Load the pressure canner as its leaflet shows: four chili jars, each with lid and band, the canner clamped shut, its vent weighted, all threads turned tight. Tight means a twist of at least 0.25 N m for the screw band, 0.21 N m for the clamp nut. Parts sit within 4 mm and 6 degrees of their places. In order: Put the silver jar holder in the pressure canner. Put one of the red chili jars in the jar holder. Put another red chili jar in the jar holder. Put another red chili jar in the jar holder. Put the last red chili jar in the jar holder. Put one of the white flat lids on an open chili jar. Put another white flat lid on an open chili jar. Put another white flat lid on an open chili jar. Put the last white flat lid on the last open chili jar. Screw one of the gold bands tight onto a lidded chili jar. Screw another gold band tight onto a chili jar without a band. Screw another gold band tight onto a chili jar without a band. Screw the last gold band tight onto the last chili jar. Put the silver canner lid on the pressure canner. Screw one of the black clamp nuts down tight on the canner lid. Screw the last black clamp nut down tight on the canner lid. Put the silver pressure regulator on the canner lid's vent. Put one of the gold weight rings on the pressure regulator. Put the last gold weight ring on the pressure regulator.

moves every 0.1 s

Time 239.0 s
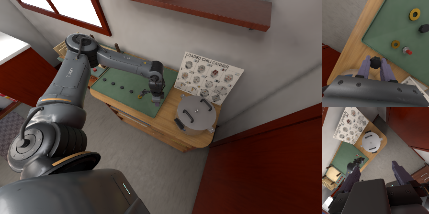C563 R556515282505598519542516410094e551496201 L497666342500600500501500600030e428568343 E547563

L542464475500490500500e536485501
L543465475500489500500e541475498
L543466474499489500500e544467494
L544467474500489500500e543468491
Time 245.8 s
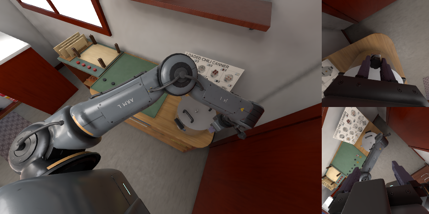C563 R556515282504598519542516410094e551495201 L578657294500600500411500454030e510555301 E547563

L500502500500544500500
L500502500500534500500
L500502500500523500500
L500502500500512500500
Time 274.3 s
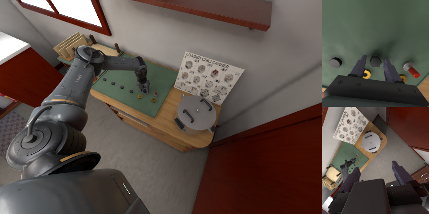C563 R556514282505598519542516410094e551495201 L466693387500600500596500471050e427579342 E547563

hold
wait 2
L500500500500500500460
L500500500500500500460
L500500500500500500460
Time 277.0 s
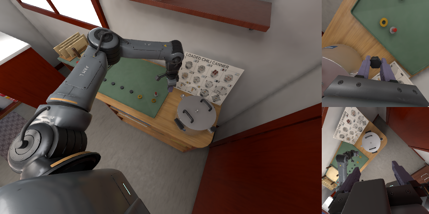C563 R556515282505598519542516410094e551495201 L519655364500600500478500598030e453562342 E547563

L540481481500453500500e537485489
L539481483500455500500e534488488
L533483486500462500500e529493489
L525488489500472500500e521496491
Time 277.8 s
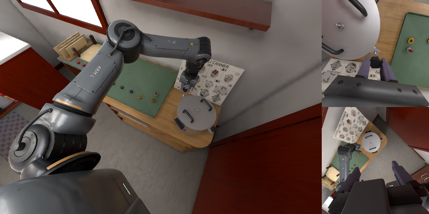C563 R556515282505598519542516410094e551495201 L540644354500600500412500547030e472554334 E547563

L500501500
hold
hold
L500511500
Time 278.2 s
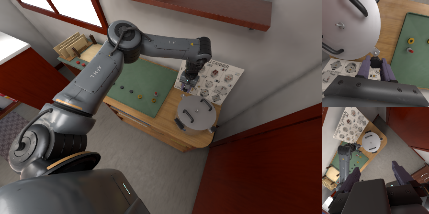C563 R556515282504598519542516410094e551495201 L540644354500600500412500547030e472554335 E547563

L501521500
L501521499
L500516500
L500511500
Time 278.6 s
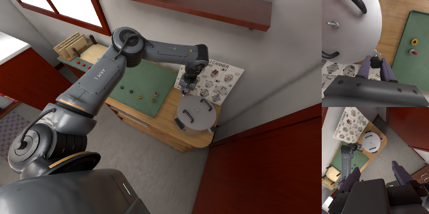C563 R556515282504598519542516410094e551495201 L540652354500600500412500547030e474559335 E547563

L500508500
hold
hold
hold
hold
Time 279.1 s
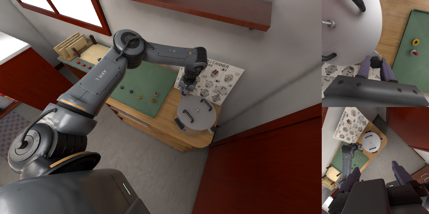C563 R556515282504598519542516410094e551495201 L540654354500600500412500547030e474560335 E547563

L500505500
L500510499500501499500
L500508499500510499500
L501502499500521500500e503495498
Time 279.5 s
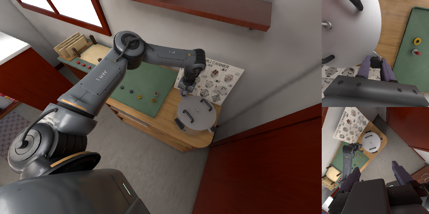C563 R556515282504598519542516410094e551495201 L540657354500600500415500552030e474561335 E547563

L501502499500533500500
L501502499500543500500
L501502498500550500500
L501502498500553500500
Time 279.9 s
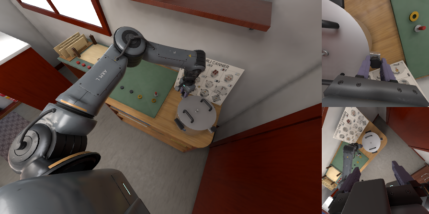C563 R556515282504598519542516410094e551495201 L540657354500600500460500592030e475558334 E547563

L501502498500553500500e501497499
L501502498500553500500e500500500
L501502498500553500500e500500500
L501502498500553500500e500501500
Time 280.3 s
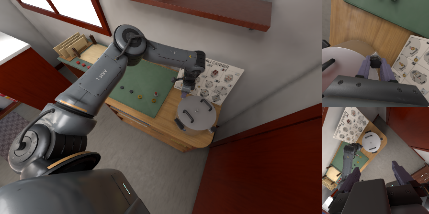C563 R556515282504598519542516410094e551495201 L540657354500600500538500592030e475557334 E547563

L501502498500554500500e500501500
L500502498500554500500e501502500
L500502498500554500500e501502500
L500502498500553500500e500501500
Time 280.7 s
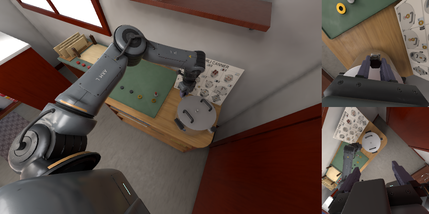C563 R556515282504598519542516410094e551495201 L540657354500600500593500536030e475557334 E547563

L500502498500553500500e500501500
L500502498500554500500e501502500
L500502498500553500500
L500502498500553500500e500500500
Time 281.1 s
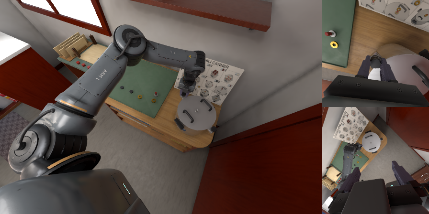C563 R556515282504598519542516410094e551495201 L540657354500600500594500466030e475556334 E547563

L500502499500553500500e499503501
L500502499500553500500e500500500
L500502499500554500500e500500500
L500502499500554500500e499503501
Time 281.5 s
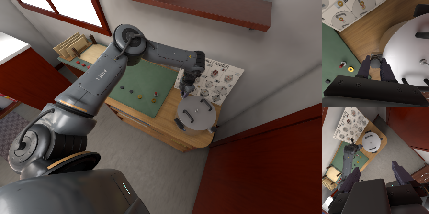C563 R556515282504598519542516410094e551495201 L540657354500600500532500405030e475556334 E547563

L500502499500553500500
L500502499500553500500e500500500
L500502499500554500500e500501500
L500502499500553500500e500501500
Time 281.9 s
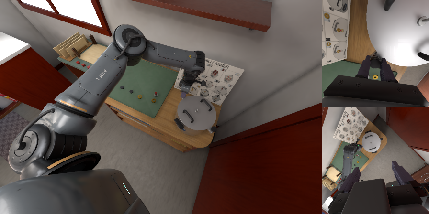C563 R556515282504598519542516410094e551495201 L540657354500600500453500412030e475556334 E547563

L500502499500549500500
L501502499500544500500
L501502499500535500500
L501502499500524500500
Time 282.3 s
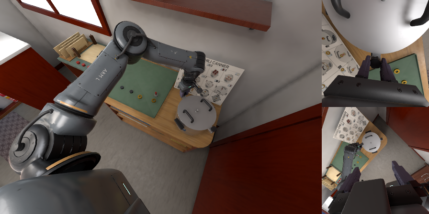C563 R556515282504598519542516410094e551495201 L540657354500600500409500458030e476554333 E547563

L500502499500512500500
hold
hold
L500502499500500500510
hold
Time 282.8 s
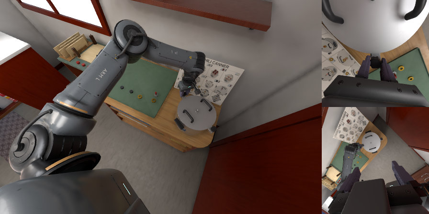C563 R556515282504598519542516410094e551495201 L540657354500600500405500468030e476553332 E547563

hold
hold
L500500500500499500500
L501499500500491500500
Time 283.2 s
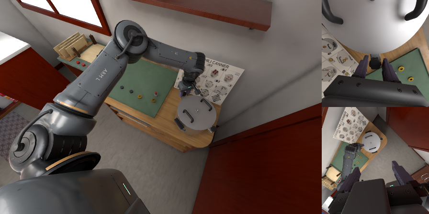C563 R556514282504598519542516410094e551495201 L540657354500600500406500467040e476553332 E547563

L501498500500480500500
L500499500500467500500
L500500500500457500500
L500500500500451500500
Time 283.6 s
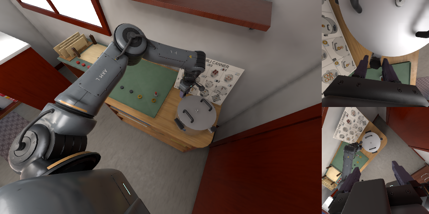C563 R556514282504598519542516410094e551495201 L540657354500600500431500428040e475556333 E547563

L500500500500448500500
L500500500500447500500
L500500500500447500500
L500500500500448500500
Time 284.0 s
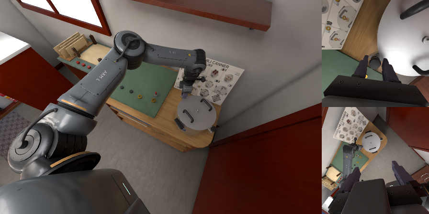C563 R556514282504598519542516410094e551495201 L540656354500600500505500400040e474562335 E547563

L500501500500448500500e500505500
L500500500500447500500
L500500500500447500500e499501501
Re501502500 L499501500500447500500e500500500
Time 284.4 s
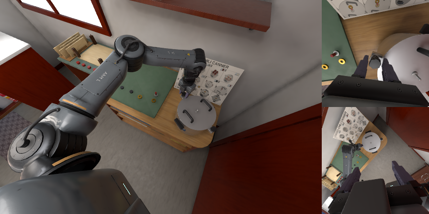C563 R556515282504598519542516410094e551495201 L540657354500600500569500427040e473565335 E547563

L501499500500447500500e501498499
L500500499500447500500e501499499
L500499500500447500500e500498500
L499501500500447500500
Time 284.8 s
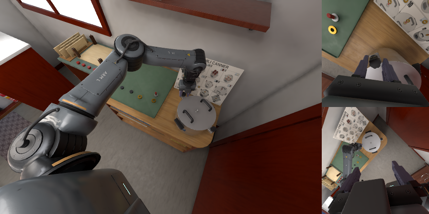C563 R556515282504598519542516410094e551495201 L540657354500600500600500499040e473564335 E547563

L500501500500447500500e500501500
L500500500500447500500e502496498
L501499500500447500500
L500500500499447500500e501499499
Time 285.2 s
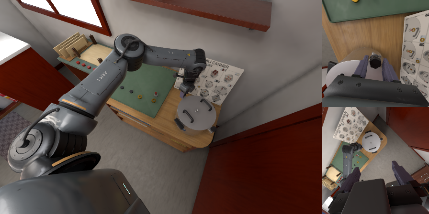C563 R556515282505598519542516410094e551496201 L540657354500600501569499572040e473565335 E547563

L499500500499447500500
L500499500500447500500e499500501
L499501500500447501500e501500500
L501500500500447500500e502500498
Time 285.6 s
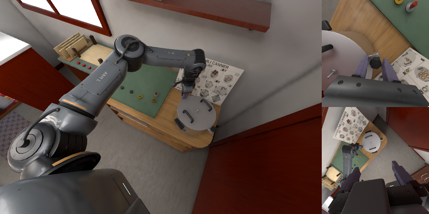C563 R556515282505598519542516410094e551495201 L540657354500600500484500599040e473565335 E547563

L500500500500448500500e500499500
L500499500500451500500e500498500
L500500500500456500500
L499501499500466500500
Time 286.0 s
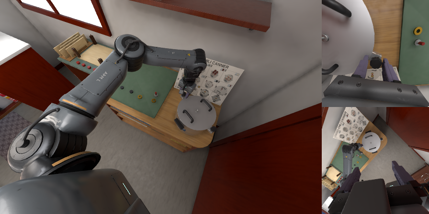C563 R556515282504598519542516410094e551496201 L540657354500600500427500568040e473565335 E547563

L500500500500477500500
L500500500500489500500
L500500500500497500500
hold
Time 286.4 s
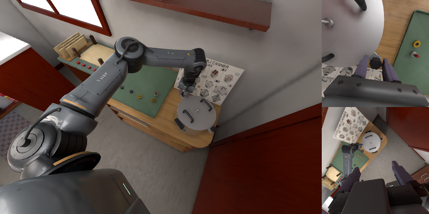C563 R556515282504598519542516410094e551495201 L540657354500600500410500544040e473566336 E547563

hold
L501500500500500500460
hold
hold
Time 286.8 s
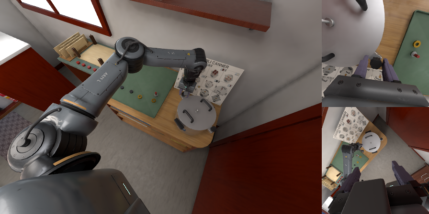C563 R556515282504598519542516410094e551496201 L540657354500600500410500544040e473566336 E547563

hold
hold
hold
L501500499500502500500
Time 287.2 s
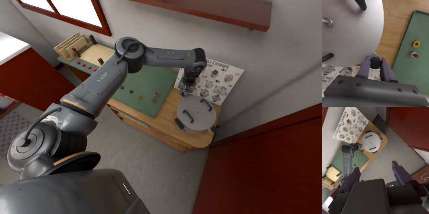C563 R556515282504598519542516410094e551495201 L540657354499600500410499544030e473566336 E547563

L501501499500510499500
L501501499500521499500
L501502499500534500500e502492499
L501502499499544500500
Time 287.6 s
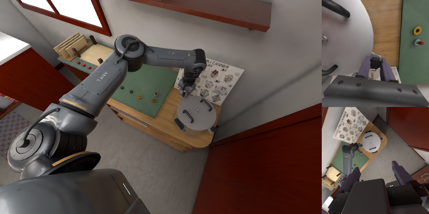C563 R556515282504598519542516410094e551496201 L540657354500600500434499575030e473565335 E547563

L501502499499550499500
L501502499500553500500e502489498
L501502499500554500500
L501502499499554500500
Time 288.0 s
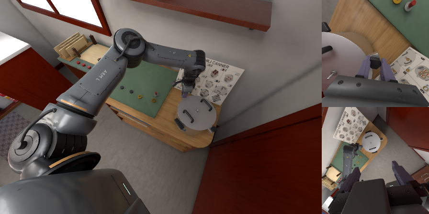C563 R556515282504598519542516410094e551496201 L540657354500600500507500600030e474559334 E547563

L501502498499554500500
L501502498500553500500
L501502498499553500500e501498499
L501502498499554500500e499504501
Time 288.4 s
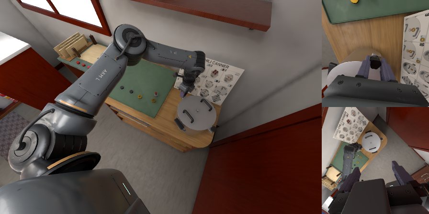C563 R556515282504598519542516410094e551495201 L540657354500600500577500564030e475556334 E547563

L501502498500554500500
L501502498499554500500e500500500
L501502498499554500500e499504501
L501502498500554500500
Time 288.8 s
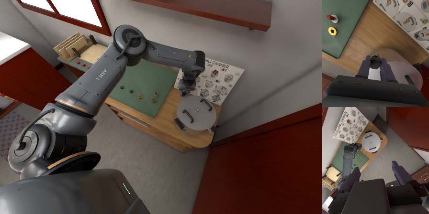C563 R556515282504598519542516410094e551495201 L540657354500600500599500488030e475557334 E547563

L500502498500554500500e501502500
L500502498500553500500e500505501
L500502498500553500500
L500502498500554500500e502500499
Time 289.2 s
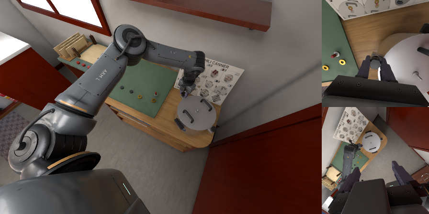C563 R556515282504598519542516410094e551496201 L540657354500600500559500420030e475557334 E547563

L500502498500554500500e500501500
L500502498500554500500e502500499
L500502499500554500500e501502500
L500502499500553500500e501502500
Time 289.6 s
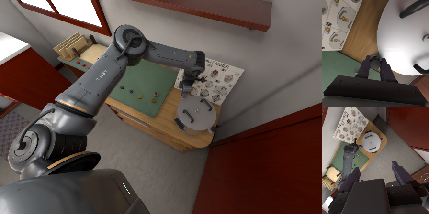C563 R556515282504598519542516410094e551496201 L540657354500600500482500402030e475557334 E547563

L500502499500553500500e500501500
L500502499500553500500e500502500
L500502499500550500500
L500502499500544500500
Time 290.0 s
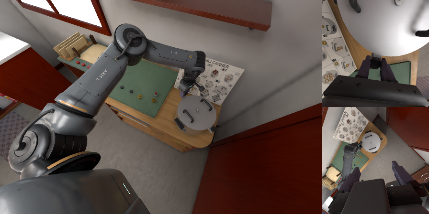C563 R556514282504598519542516410094e551496201 L540657354500600500419500442030e475556333 E547563

L500502499500534500500
L500502499500523500500
L500502499500512500500
hold
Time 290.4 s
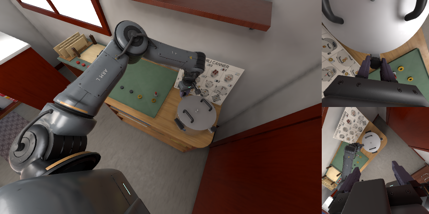C563 R556514282504598519542516410094e551496201 L540657354500600500405499467030e476554332 E547563

hold
L500502499500500500510
hold
hold
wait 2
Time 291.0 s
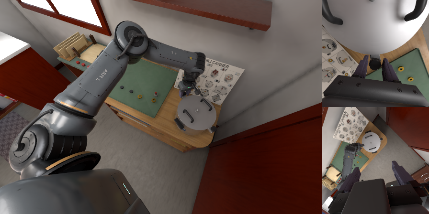C563 R556514282504598519542516410094e551495201 L540657353499600500405499468040e477554332 E547563

hold
L500499500500499500500
L500499501500491500500
L501499501500480500500
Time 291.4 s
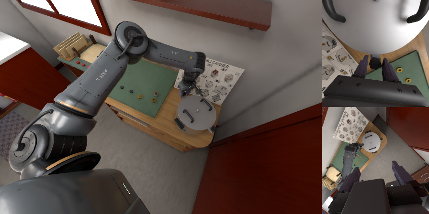C563 R556514282504598519542516410094e551495201 L540657354500600500407500462040e476554332 E547563

L500499500500467500500
L500499500500457500500
L499500500501451500500
L500500500501448500500
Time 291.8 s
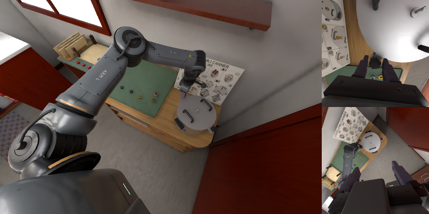C563 R556514282504598519542516410094e551496201 L540657354500600500446500416040e475558334 E547563

L500501500500447500500
L500501500500447500500
L500500499500447500500
L500500500500447500500e499504501
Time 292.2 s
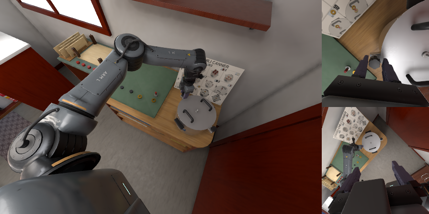C563 R556515282504598519542516410094e551496201 L540657354500600500534500406040e473564335 E547563

L500500501500447500500
L500500500500447500500e499500501
L499501500500447500500
L501499500500447500500e500500500
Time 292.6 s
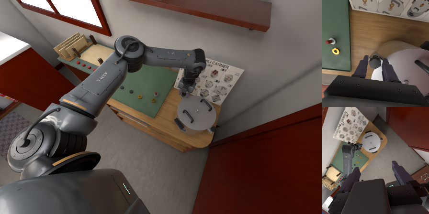C563 R556515282504598519542516410094e551495201 L540657354500600500592500460040e473565335 E547563

L500500500500447500500e501496499
L500500500500447500500e501497499
L500500500500447500500e500499500
L500500500500448500500
